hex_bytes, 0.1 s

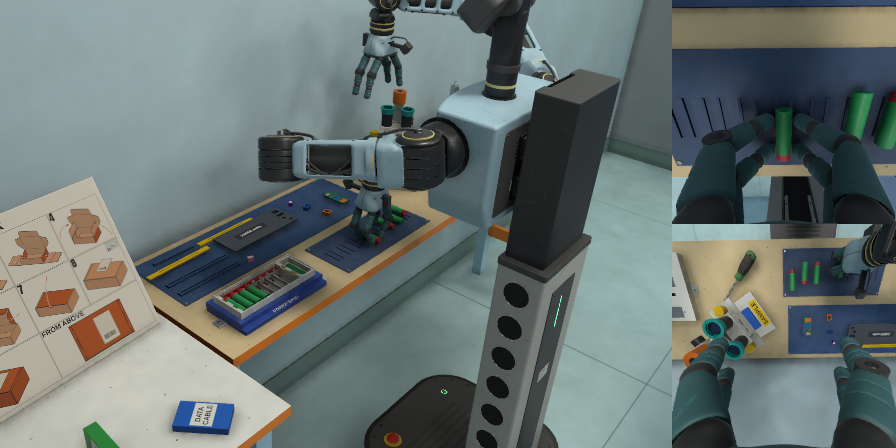R 126 584 1685, 0 100 0, -66 0 -75, 112, tips 19 -66 131, 19 66 131, -19 66 131, -19 -66 131. L 115 884 1453, 0 100 0, 67 0 74, 19, tips 19 17 131, 19 -18 131, -19 -18 131, -19 17 131. Base. Camera 901, 2 51 86, 100 -3 0

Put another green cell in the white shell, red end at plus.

8008008008008008000008008008008008008008008008008008008008008027F6800800800E618007E980080081380080080F8008007ED800800800800
